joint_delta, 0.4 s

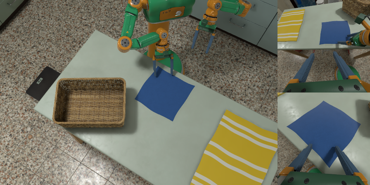R joints 74 34 -96 135 -143 101 108, 368 -102 823, 57 -9 -82, -16 -99 -1, 80. L joints 72 53 -43 144 -101 93 43, 348 91 970, 52 -35 -78, -63 -77 -7, 65. Torso joints 718. Camera 1056 -362 2274, -39 6 -92, 23 97 -3

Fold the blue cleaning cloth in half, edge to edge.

R511502522504532507491500 L500500500501500500501500
